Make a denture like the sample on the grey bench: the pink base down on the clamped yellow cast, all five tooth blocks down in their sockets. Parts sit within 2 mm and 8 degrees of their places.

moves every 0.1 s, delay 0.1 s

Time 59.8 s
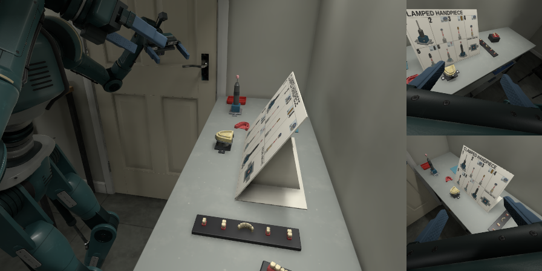C527 R472521397569556545565479427110e428540317 L473547496552542426418500442110e396580549

hold
B503498495
B510494484
B520487468
B530480452
B537475440
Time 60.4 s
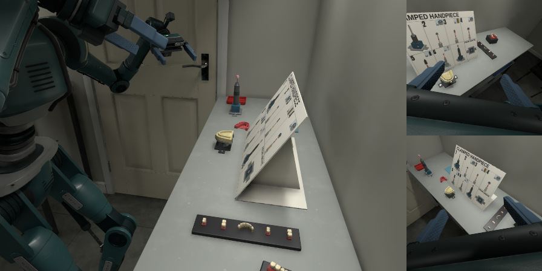C527 R475521388572556541560479423110e427540312 L482547486548542423415500447110e405580545

B541471432
B543469428
B543470428
B540472434
B535476443
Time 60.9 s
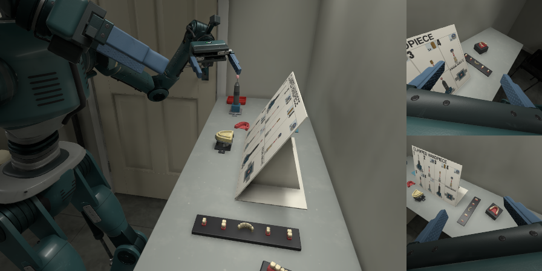C527 R482521350579556524541479411110e416540285 L511547444529542414405500468110e452580516

B527482455
B518488470
B508495486
hold
hold
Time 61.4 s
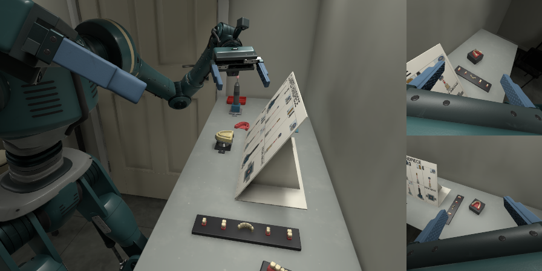C527 R481521325582556512528479406110e407540270 L524547414516542411402500482110e476580494

hold
hold
hold
hold
hold
hold
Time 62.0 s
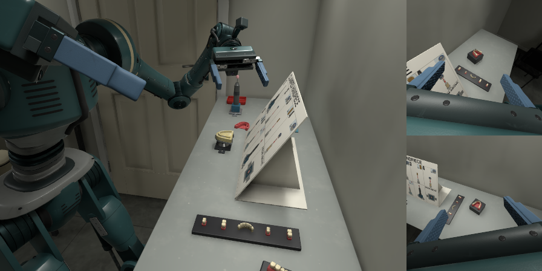C527 R481521326582556512528479406110e407540271 L523547415516542411402500482110e476580495

L499503512504501499500
L497508526508503498500
L496512540512504497500
L495515549515505496500
L494516554517506496500
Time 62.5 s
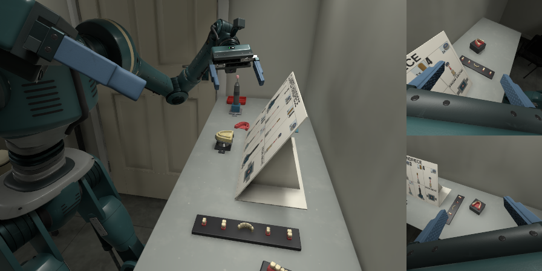C527 R481521326582556512528479406110e407540271 L522551427515553416401506486110e473577500

L494517556517507496500e484484523
L496517556517508497500e480475529
L498517556518508497500e478467531
L501516556518508497500e480464528
L504516554517509498500e486468521
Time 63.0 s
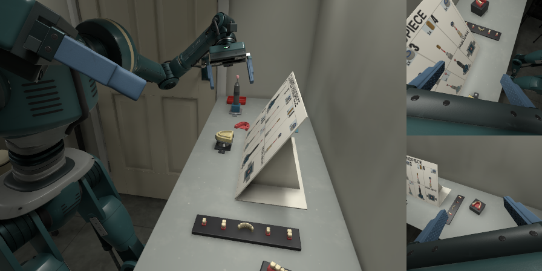C527 R481521326582556512528479406110e407540271 L521560456510575434401515502110e463567514

L508516554517509498500e492469516
L512516554518509498500e497473511
L515515553518509499500
L518515552517509500500
L521516551517510500500
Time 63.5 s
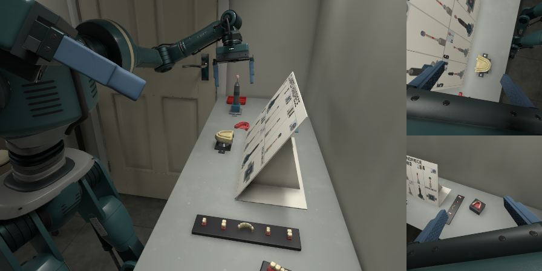C527 R481521326582556512528479406110e407540271 L527568484503591459404514524110e459552522

L522518550517510500500
L521520547517510501500
L520524542516510501500
L518528536513508501500
L516533531510505500500
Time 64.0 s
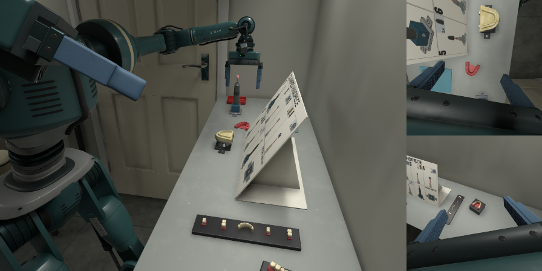C527 R481521326582556512528479406110e407540271 L538578507497599486410503544110e465535522

L513538524
L510542518502501500500
L507544512
L505544507501500499500
L502539503
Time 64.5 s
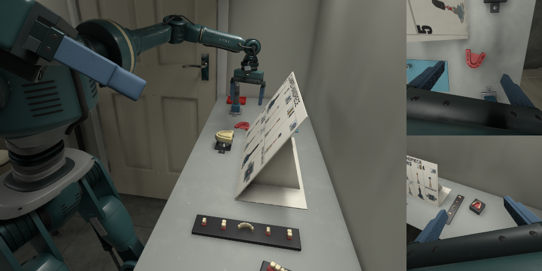C527 R481521326582556512528479406110e407540271 L543599517495600492412499547110e473524517

L501530501
L501517500
hold
hold
hold
